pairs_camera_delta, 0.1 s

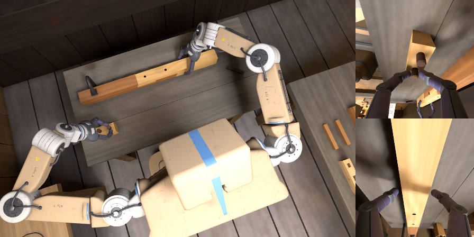R 24 -252 1145, -37 33 87, 33 92 -21, 70, tips 0 -43 145, 0 43 146. L -300 41 1052, 40 -7 91, -56 -80 18, 16, tips 0 17 146, 0 -16 146. Base. Camera 1116, 0 -22 -98

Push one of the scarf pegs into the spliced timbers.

R: position x=+0 y=+0 z=+0 grip=-1 thumb thumb_x=+0 thumb_y=+0 thumb_z=+0 index index_x=+0 index_y=-1 index_z=+0 | L: position x=+0 y=+0 z=+0 grip=-16 thumb thumb_x=+0 thumb_y=-5 thumb_z=+0 index index_x=+0 index_y=+5 index_z=+0
